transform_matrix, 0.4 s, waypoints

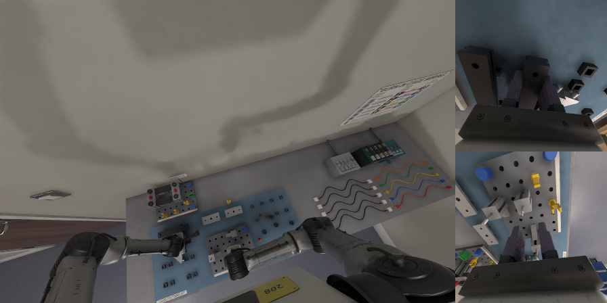R 82 -11 165, 0 0 -100, -100 7 0, 26. L 206 245 37, 0 0 -100, -100 2 0, 29. Base. Camera 218 -19 1012, 41 -13 -90, -30 -95 0
right matrix: -0.068 -0.998 -0.002 0.082 -0.998 0.068 -0.003 -0.011 0.003 0.002 -1.000 0.165; gripper: 0.026
left matrix: -0.019 -1.000 -0.001 0.206 -1.000 0.019 0.000 0.245 0.000 0.001 -1.000 0.037; gripper: 0.029
base: 0.000 0.000 0.000

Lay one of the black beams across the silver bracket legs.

right matrix: -0.175 -0.985 -0.003 0.182 -0.985 0.175 -0.002 -0.031 0.003 0.002 -1.000 0.167
left matrix: -0.019 -1.000 -0.001 0.196 -1.000 0.019 0.000 0.222 0.000 0.001 -1.000 0.090; gripper: 0.000
